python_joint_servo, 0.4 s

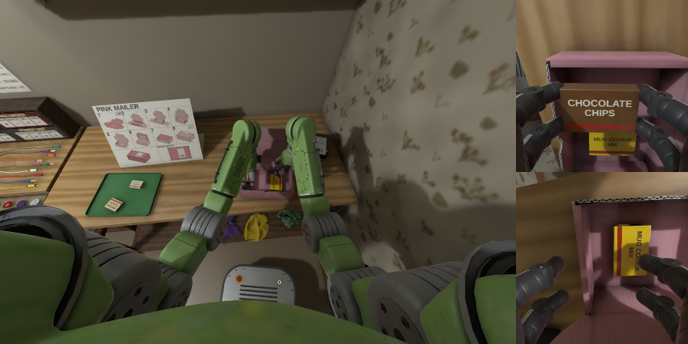R joints -12 6 42 67 117 151 39, 530 -97 120, 1 1 -100, 0 100 1, 67, tips 18 -41 147, 18 41 146, -18 42 146, -18 -42 147. L joints -16 -1 55 56 125 141 -39, 514 72 107, -1 0 -100, 100 0 -1, 63, tips 18 37 146, 18 -42 146, -18 -41 146, -18 38 146. Torso joints 746. Base. Camera 102 7 779, 54 4 -84, 7 -100 0
right.servo_j([-0.215, 0.102, 0.725, 1.173, 2.046, 2.644, 0.687])
right.gripper.move(0.067)
right.move_thumb(0.018, -0.041, 0.147)
right.move_index(0.018, 0.041, 0.146)
right.move_middle(-0.018, 0.042, 0.146)
right.move_ring(-0.018, -0.042, 0.147)
left.servo_j([-0.284, -0.025, 0.954, 0.977, 2.187, 2.462, -0.673])
left.gripper.move(0.063)
left.move_thumb(0.018, 0.037, 0.146)
left.move_index(0.018, -0.042, 0.146)
left.move_middle(-0.018, -0.041, 0.146)
left.move_ring(-0.018, 0.038, 0.146)
torso.move(0.746)
base.move(0.000, 0.000, 0.000)

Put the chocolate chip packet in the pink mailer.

right.servo_j([-0.138, 0.038, 0.795, 1.175, 2.013, 2.679, 0.579])
right.gripper.move(0.069)
right.move_thumb(0.018, -0.042, 0.147)
right.move_index(0.018, 0.042, 0.147)
right.move_middle(-0.018, 0.043, 0.146)
right.move_ring(-0.018, -0.042, 0.146)
left.servo_j([-0.324, 0.149, 0.690, 0.939, 2.350, 2.219, -0.469])
left.gripper.move(0.048)
left.move_thumb(0.018, 0.006, 0.136)
left.move_index(0.018, 0.006, 0.130)
left.move_middle(-0.018, 0.007, 0.129)
left.move_ring(-0.018, -0.007, 0.129)
